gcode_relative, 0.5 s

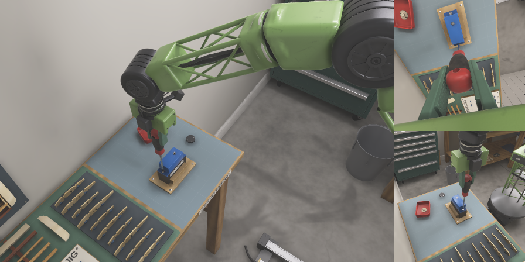R 925 33 1089, -1 -1 -100, -97 24 1, 31. Base. Camera 599 541 1886, 24 -57 -79, -93 -37 -1

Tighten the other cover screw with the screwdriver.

G91 G1 X-1.2 Y0.0 Z-0.3 A0.0 B-0.1 C44.0 S1.4
